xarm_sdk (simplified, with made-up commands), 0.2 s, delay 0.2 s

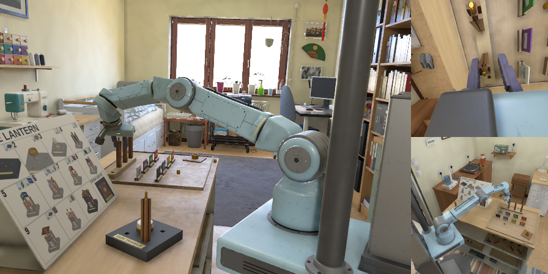R 812 -53 117, 21 -40 -89, -88 -47 0, 30. Base. Camera -179 821 413, 54 -82 -19, -83 -56 4
arm.set_servo_cartesian([811.7, -52.6, 117.4, 180.0, -26.7, -61.9])
arm.set_gripper_position(356)
base.move(0.0, 0.0, 0.0)

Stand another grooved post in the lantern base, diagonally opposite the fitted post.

arm.set_servo_cartesian([811.6, -52.1, 116.2, 179.8, -27.2, -61.9])
arm.set_gripper_position(2)
base.move(0.0, 0.2, 0.0)
